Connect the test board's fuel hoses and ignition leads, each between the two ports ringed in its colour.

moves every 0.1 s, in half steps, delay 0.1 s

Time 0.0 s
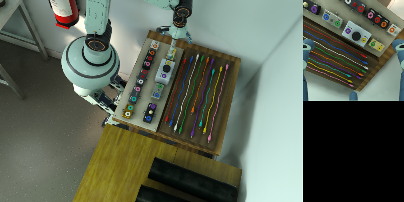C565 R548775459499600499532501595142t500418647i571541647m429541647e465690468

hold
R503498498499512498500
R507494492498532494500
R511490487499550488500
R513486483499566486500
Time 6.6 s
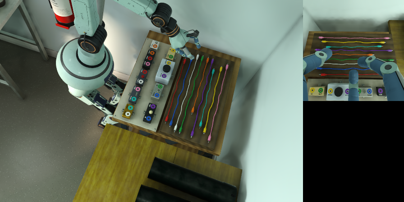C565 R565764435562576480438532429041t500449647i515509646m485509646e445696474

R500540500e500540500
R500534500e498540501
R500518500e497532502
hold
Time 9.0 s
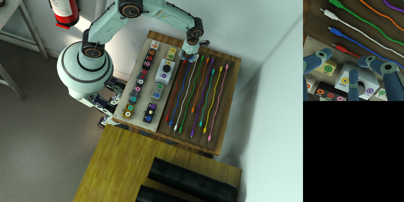C565 R575824472503600499468500405041t500449647i515509646m485509646e495720469

R501520502501496504500
hold
R500500500500500500500
hold
hold
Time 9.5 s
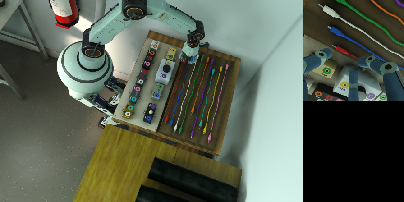C565 R575827472500600500470500404041t500449647i515509646m485509646e499723470

B495500500
B489500500
B488500500
hold
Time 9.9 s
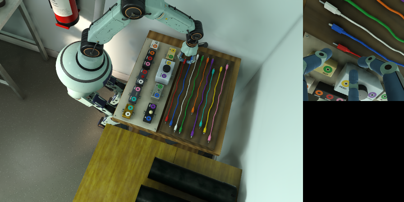C565 R572827473500600500470500404041t500449647i515509646m485509646e497723470

hold
hold
hold
hold
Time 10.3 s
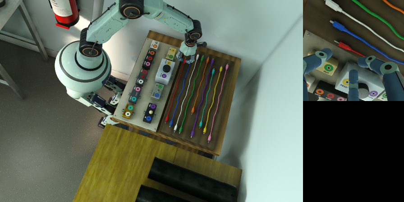C565 R572828473500600500470500404041t500449647i515509646m485509646e495723471

hold
hold
R502520499
R500538497502500499500
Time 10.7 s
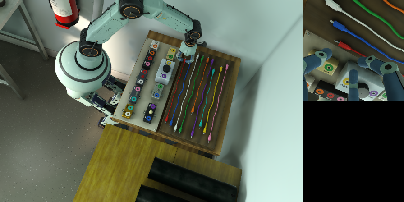C565 R572828473500600500470500404041t500449647i515509646m485509646e495723471

R500538497
R502526499
R500514500
R500506500
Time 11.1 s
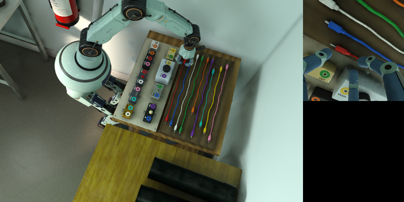C565 R572835473500600500470500404041t500449647i515509646m485509646e498725470

hold
hold
R504512502
R508522504
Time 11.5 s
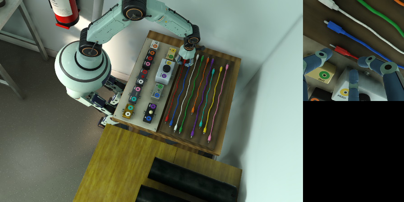C565 R572835473501600500470500404041t500449647i515509646m485509646e499725470

R507524502
R503520500
R501516502
R500512503
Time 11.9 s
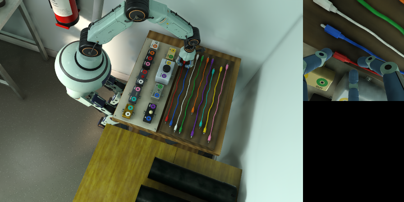C565 R573840473500600500470500404041t500449647i515509646m485509646e501727471

R500510503
R500506503
R501504502t500501499
Rt500502499
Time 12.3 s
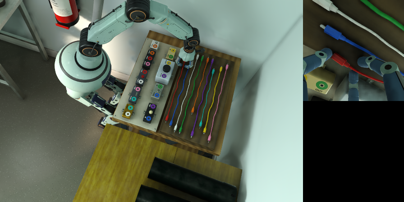C565 R573842474500600501470501404041t500449647i515509646m485509646e502728471

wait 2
Rt500500501i497498500m503498500
hold
Rt500499501i497498500m503498500
Rt500499501i497498500m503498500
Ri497498500m503498500
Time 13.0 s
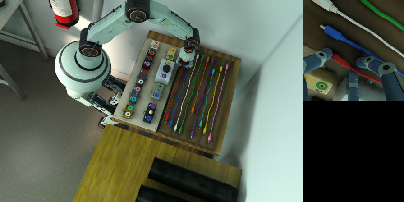C565 R573842474501600501470501404036t500449647i512507646m488507646e502728471

Ri497498500m503498500
Rt500501500i498499500m502499500
Rt500501499
Rt500502498
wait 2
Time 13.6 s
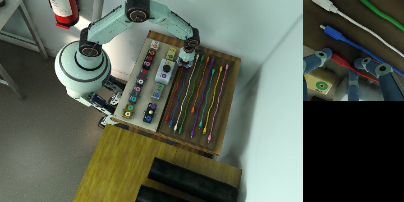C565 R573842474501600501470501404031t500450646i509505647m491505647e502728471

Rt500501500
R500500500507500500500t500505501
R496498495534500492500
R495496489563498481500t500505501
R495496486578500475500t500505500
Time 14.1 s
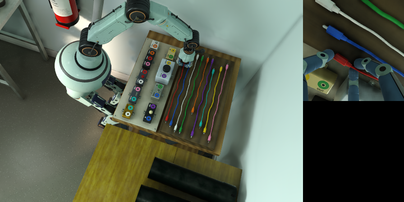C565 R573842474502599511470512405028t500454646i509505646m492505646e502728468

R498496484586500472500t500505500
R502498486583500471500t500505500
R503498488568502475500t500505500
R501498492549502482500t500505500
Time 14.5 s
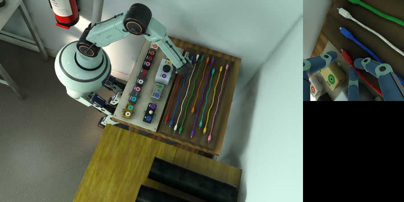C565 R572841473518574565478567429024t500460646i509505647m492505647e504732454

R500500497526500491500t500505500
R500500500t500505500
Rt500505500
Rt500505500
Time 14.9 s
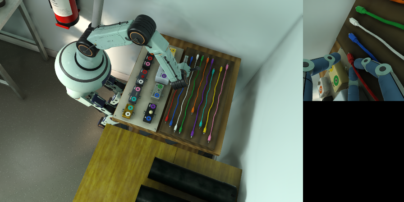C565 R573840473524556579484583447020t500466646i509505647m492505647e507738448

Rt500505500
Rt500505500
Rt500505500
Rt500505500
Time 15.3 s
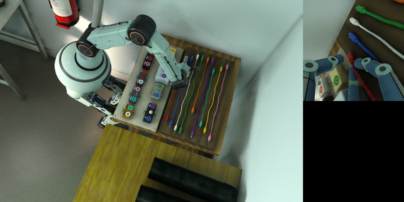C565 R573840473524556579483583447015t500473646i509505647m492505647e507738448

Rt500505500
Rt500505500
R500498500t500505500
Rt500505500
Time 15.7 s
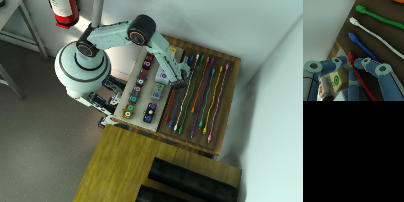C565 R573840473524556579483583447011t500479646i509505647m492505647e507738448

Rt500505500
R500498500t500505500
R500492500t500505500
R499484498t500505500
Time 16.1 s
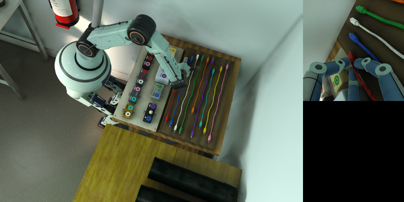C565 R573839473524556579483583447007t500485647i509505647m492505647e507738448

R499474498t500502499i496497498m504497498
R500472500t500502500i499500500m500499500
R501484502i500501500m499500500
Rt500501500i498499499m502499499
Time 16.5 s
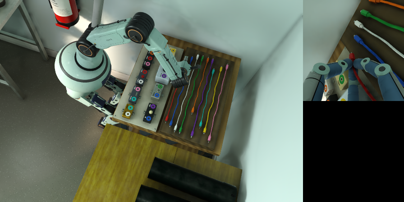C565 R573835473524556579483583446003t500490646i508504646m492504646e505735449

R500498500t500505497i492496496m508496496
Rt500506497i491495495m510495495
Rt500505498i492496496m508496496
Rt500504498
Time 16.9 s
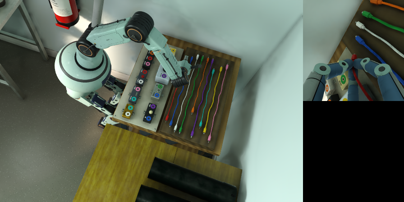C565 R573834473524556579483583446001t500491646i508504646m492504646e504735449

Ri493497497m507497497
hold
R488480504488498501500t500507496i489495494m511495494
R472452508472496503500t500508496i489494493m511494493
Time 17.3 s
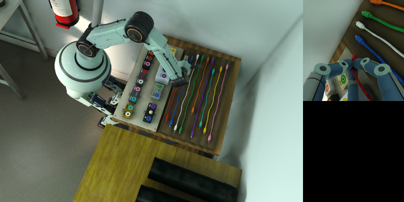C565 R573834473524556579483583447002t500491646i508503646m492503646e504735449

R452424515458492506500
R440410519449490508500
R428418523443486510500
R416434524441484511500
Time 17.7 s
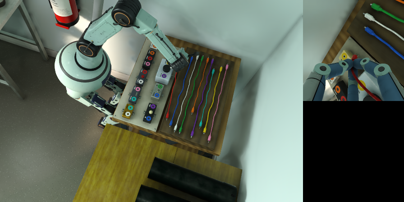C565 R563820475518577562484564425001t500491646i507503646m492503646e487719460

R404458528442486513500
R396482531446486515500
R396506537455486513500
R398524543464490512500
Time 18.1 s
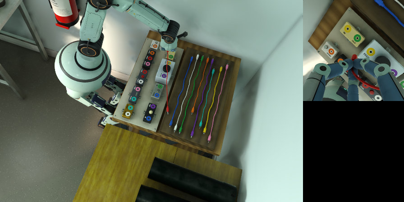C565 R543811480507597525490526404001t500491646i507503646m492503646e462709469

R415540540479494508500
R438552531
R467554509
R487546489
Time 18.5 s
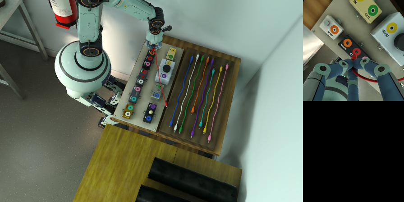C565 R524819487501600508494508400001t500491646i507503646m492503646e453707468

R499534481
R503524483
R502516489
R502508496
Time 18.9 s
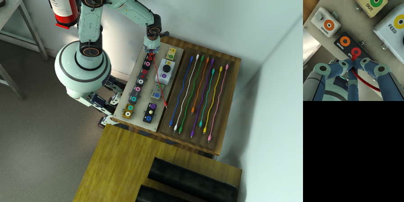C565 R523827484501600509494509401001t500491646i507503646m492503646e457708469

R502502499
hold
hold
hold
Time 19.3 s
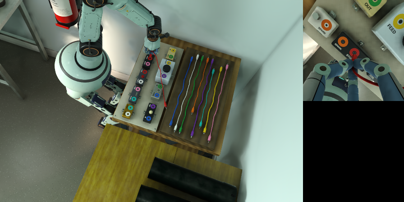C565 R523828484501600509494509401001t500491646i507503646m492503646e458708469

hold
hold
hold
hold
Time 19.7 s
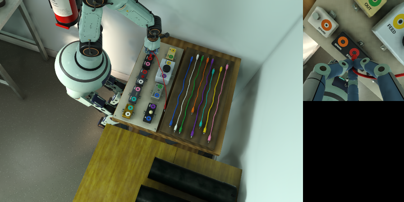C565 R523828484501600509494509401001t500491646i507503646m492503646e458708469

R501504502
R501510504
R500512503
R498512501
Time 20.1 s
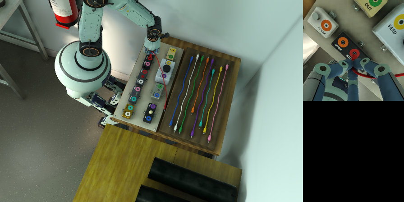C565 R523829484501600509494509401001t500491646i507503646m492503646e459708469

R496510498
R494510499
R497510500
R500510500
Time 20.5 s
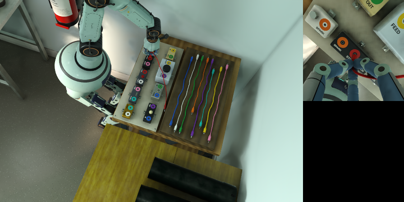C565 R523832484501600509494509401001t500491646i507503646m492503646e460708470

R502508499
R500508500
R501506502
hold
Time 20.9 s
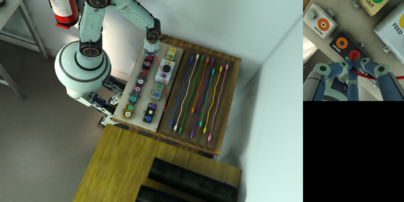C565 R523833484501600509494509401001t500491646i507503646m492503646e462709470

R500502500
hold
R500502500498500501500
R500504500494500502500t500506497i492496495m509496495
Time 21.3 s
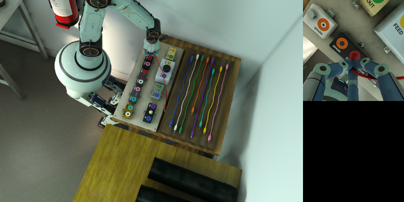C565 R523833484501600509494509401001t500491646i507503646m492503646e462709470

R500506500490500500500t500502499i497499498m503499498
R500506503488500501500t500500501i500501500m500501500
R500506503491500502500i501501501m499501501
R500510500494500502500t500499501i501501501m499501501
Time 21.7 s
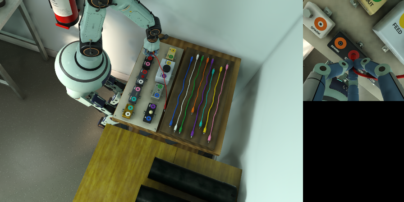C565 R523834484500600503494503400002t500491646i508504646m492504646e463709470

R500514500497500500500m499501501
R500514500i500501500
R500512500
R499512498
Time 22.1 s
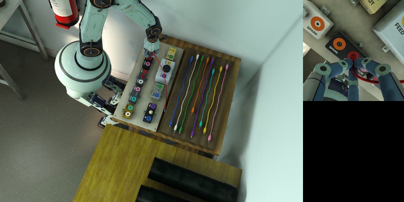C565 R523836484500600500494500400005t500490647i509505647m491505647e465709470

R497514500m501500500
R497516500t500501499
R497518500i499500500m502500499
R497518500
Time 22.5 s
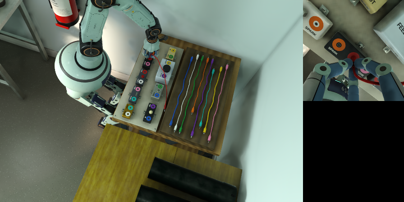C565 R523837484500600500494500400005t500490647i509505646m491505647e466710470

R496520498
Rt500503499i496498499m505497498
R496516498t500505498i493497497m507496497
R499504498
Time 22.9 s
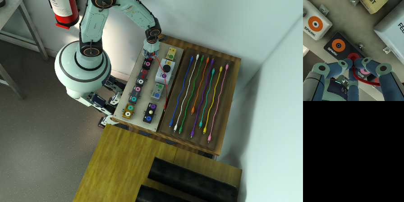C565 R523838484501600500494500400004t500489646i509504646m491505646e466710471

R500492500
R502492499
Rt500505498i494497497m507496496
Rt500507497i492496496m508496495
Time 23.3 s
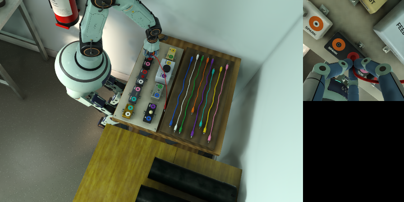C565 R523837484500600500494500400003t500490646i508504646m492504646e466709470

Ri491495495m510495494
Rt500508496
Rt500504497i495497496m506497496
Rt500497499i502502499m498501499
Rt500493500i507504500m493504500
Rt500492501i507505501m492505501
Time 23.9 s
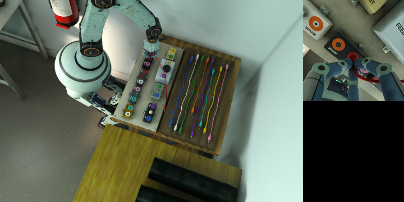C565 R523837484500600500494500400006t500488646i509505645m491505646e466709470

Rt500495501
Ri502502501m497502501
hold
hold
R502504499
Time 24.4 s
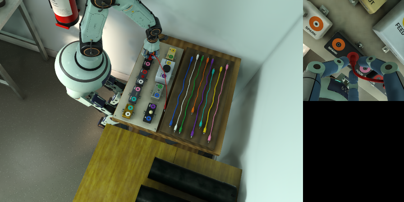C565 R523836484500600500494500400020t500482647i516509647m484509647e466709470

R503508498
R512506493
R521504487
R521504485
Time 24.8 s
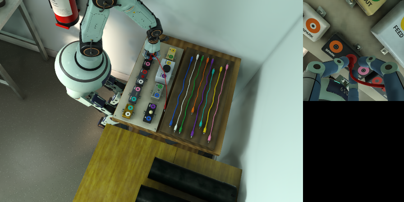C565 R525838483500600500494500400020t500482647i516509647m484509647e467710471

R518502487
R510500493
hold
hold
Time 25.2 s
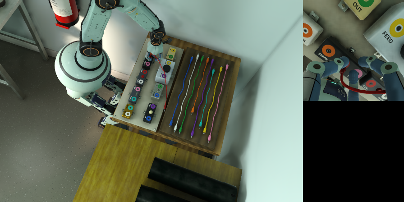C565 R528838480500600500494500400020t500482647i516509647m484509647e470711471

Rt500507499i504502499m508496496
hold
Rt500508499i504502499m507496497
Rt500509498i506503500m506496498
Rt500508498i506503501m506497499
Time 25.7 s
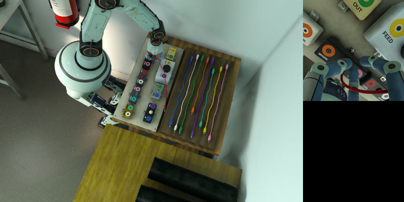C565 R528838481500600500494500400013t500489646i519511646m491505643e470711471

Ri507504501m506496498
Ri507504501m506496497
Rm506495496
hold
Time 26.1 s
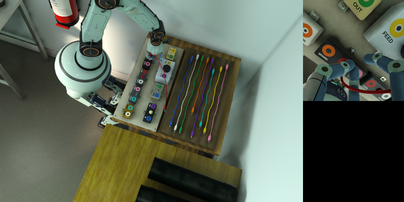C565 R528838481500600500494500400013t500494645i526515647m495504644e470711471

hold
R505480489497508500500
R508460474494518499500
R504456465490532497500
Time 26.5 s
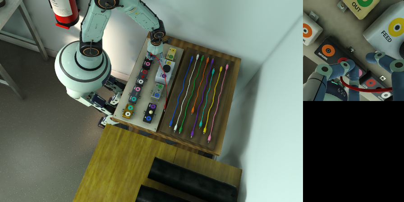C565 R528836480500600499492499400015t500494645i529517647m495504643e469710470

R500460460488546497500
R498464460485552493500
R497468455486554491500
R497470445485554489500
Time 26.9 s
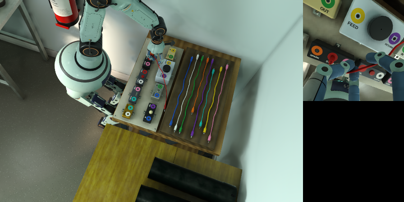C565 R529827471502600491462492408015t500494645i529517647m495504643e461708470

R502468432485550489500
R507472415483542490500
R512476402483530490500
R517484398485516493500
